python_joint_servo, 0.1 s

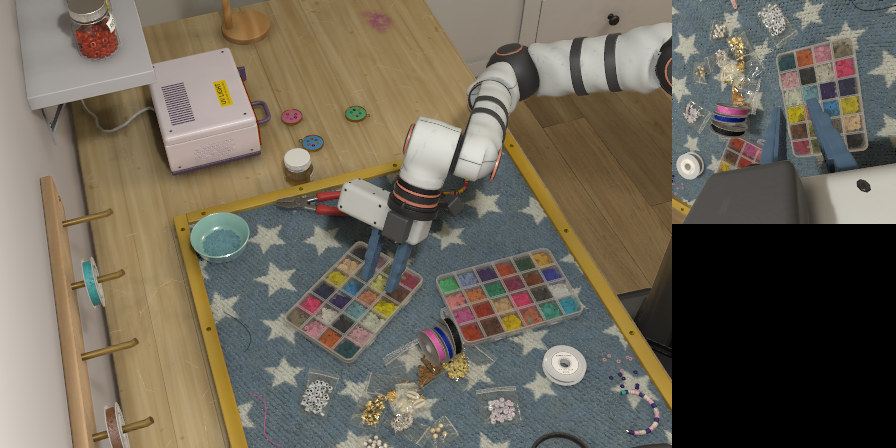R joints 9 68 108 62 -77 19, 479 -423 92, 49 -2 -87, -4 -100 0, 29. Torso joints 647. Camera 1138 -58 1089, -54 -37 -76, -53 85 -4
arm.servo_j([0.149, 1.183, 1.877, 1.074, -1.345, 0.326])
arm.gripper.move(0.029)
torso.move(0.647)

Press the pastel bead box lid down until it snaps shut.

arm.servo_j([0.203, 1.259, 1.953, 1.153, -1.405, 0.394])
arm.gripper.move(0.069)
